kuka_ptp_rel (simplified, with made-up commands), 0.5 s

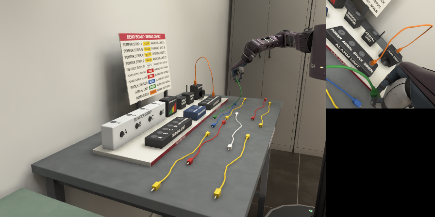R joints 81 102 -90 137 54 -75 69, 328 -388 150, -13 -3 -99, 87 -49 -10, 2, tips 12 28 104, 13 48 105, 6 37 53, -9 35 47, -18 35 43. Torso joints 676. Base. Camera 840 1109 396, -6 -96 -26, -100 6 -1

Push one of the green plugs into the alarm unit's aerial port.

PTP_REL {A1 2.26, A2 -5.54, A3 4.72, A4 -0.03, A5 14.14, A6 0.81, A7 4.58}
GRIP(0.0)
SET_ring({ring_x 0.2, ring_y 1.8, ring_z 0.2})
